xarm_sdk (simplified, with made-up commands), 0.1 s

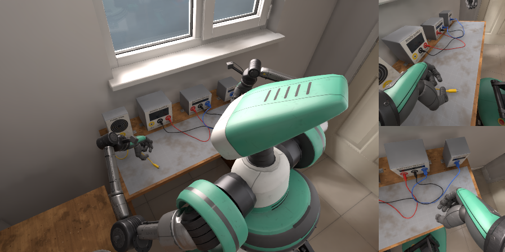R 418 -313 929, -9 55 -83, 48 -70 -53, 13, tips 15 33 124, 21 61 125, 4 61 125, -13 61 121, -28 63 109. L 501 127 835, -42 -20 -89, -50 86 4, 6, tips 17 -32 107, 18 -62 107, 7 -44 74, -10 -41 66, -21 -39 60. Base. Camera -48 397 1648, 51 -47 -73, -67 -75 2
right.set_servo_cartesian([418.5, -312.7, 929.2, -147.6, -11.6, 27.0])
right.set_gripper_position(116)
right.move_thumb(15.0, 32.6, 124.3)
right.move_index(20.7, 60.7, 125.4)
right.move_middle(3.8, 60.8, 125.1)
right.move_ring(-12.9, 61.3, 121.4)
right.move_little(-27.9, 63.4, 109.4)
left.set_servo_cartesian([501.4, 127.3, 835.3, 177.2, -27.5, -148.4])
left.set_gripper_position(52)
left.move_thumb(17.2, -32.0, 106.5)
left.move_index(18.0, -61.9, 107.5)
left.move_middle(6.5, -43.8, 74.5)
left.move_ring(-9.7, -40.5, 65.7)
left.move_little(-21.2, -39.0, 59.6)
base.move(0.0, 0.0, 0.0)

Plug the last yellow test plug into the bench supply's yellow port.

right.set_servo_cartesian([418.3, -312.6, 929.5, -147.6, -11.6, 27.0])
right.set_gripper_position(114)
right.move_thumb(14.5, 32.6, 124.3)
right.move_index(20.7, 60.6, 125.4)
right.move_middle(4.4, 61.0, 124.8)
right.move_ring(-12.9, 61.5, 121.5)
right.move_little(-27.8, 63.5, 109.4)
left.set_servo_cartesian([492.5, 123.4, 826.7, 179.3, -25.9, -157.8])
left.set_gripper_position(53)
left.move_thumb(17.2, -31.3, 106.6)
left.move_index(18.0, -61.2, 107.4)
left.move_middle(6.5, -43.8, 74.6)
left.move_ring(-9.8, -40.6, 65.0)
left.move_little(-20.4, -38.9, 58.8)
base.move(0.1, 0.0, 0.0)
